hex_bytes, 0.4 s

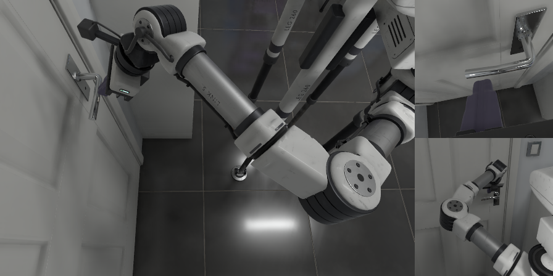R -181 528 317, -59 81 -2, -3 1 100, 0. Camera 1622, 7 93 37, 100 -7 0

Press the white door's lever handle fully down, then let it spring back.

82B82B82A800800800FFF
